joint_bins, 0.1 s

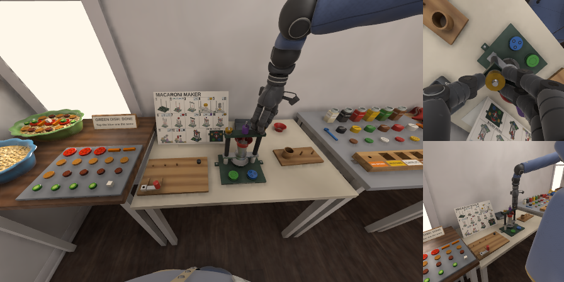R joints 133 33 -118 120 -70 29 32, 641 -138 236, 0 1 -100, -77 64 0, 22, tips 0 -23 177, 15 22 178, -15 21 178. Torso joints 544. Head 8 42. Camera 139 6 587, 74 11 -67, 14 -99 0

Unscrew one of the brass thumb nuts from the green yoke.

129 127 127 128 129 127 92 9 128 129 127 128 127 127 128 127 127 128 128 128
